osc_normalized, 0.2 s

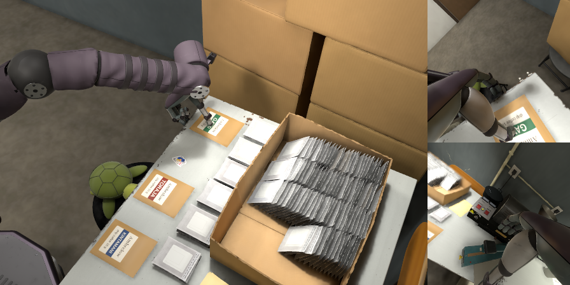R 486 53 360, 0 0 -100, 100 0 0, 114, tips 15 -24 137, 21 109 141, 4 109 141, -13 110 136, -28 111 118. L 470 723 -5, 42 0 -91, 91 0 42, 77, tips 15 4 140, 24 -88 140, 7 -88 140, -9 -32 70, -22 -32 62. Camera 924 38 951, -31 53 -79, 87 49 -1

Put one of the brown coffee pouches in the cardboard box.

[0.000, 0.000, 0.000, 0.000, 0.000, 0.000, -1.00, 0.000, 0.000, 0.000, 0.000, 0.000, 0.000, 0.000, 0.000, 0.000, 0.000, 0.000, 0.000, 0.000, 0.000, 0.000, -0.160, 0.001, 0.000, 0.000, 0.000, 0.000, -0.03, -0.002, -0.008, -0.001, 0.000, 0.012, 0.000, 0.000, 0.014, 0.000, 0.000, 0.000, 0.011, 0.000, 0.000, 0.000]
